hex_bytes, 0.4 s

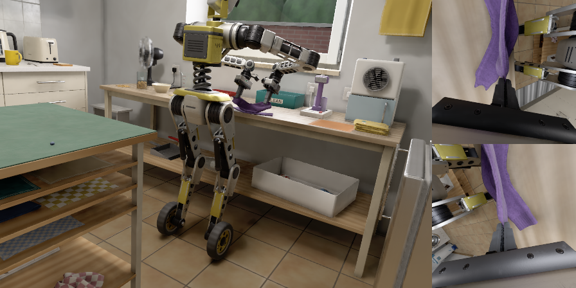R 310 265 1853, -29 90 -33, 61 44 66, 3. L 156 265 1994, -29 90 -33, -73 -43 -53, 3. Base. Camera 1121, 2 28 96, 100 -8 0

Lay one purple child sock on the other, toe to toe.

8059218B48967E280AFE97C46E58B077682D807FF0800800800
